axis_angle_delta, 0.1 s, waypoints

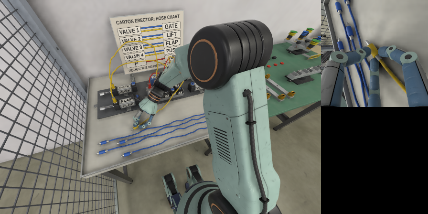R 365 214 19, -34 65 -68, 32 -60 -73, 16, tips 0 -16 147, 14 8 146, -13 8 146. Base. Head -17 53. Camera 52 188 553, 58 -18 -80, -29 -96 0

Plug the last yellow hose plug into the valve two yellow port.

position: -0.1 0.0 -0.1; gripper: 1.6; thumb: 0.0 0.0 0.0; index: 0.0 0.0 0.0; middle: 0.0 0.0 0.0
base: 0.0 0.0 0.0
head: 0.2 -0.7
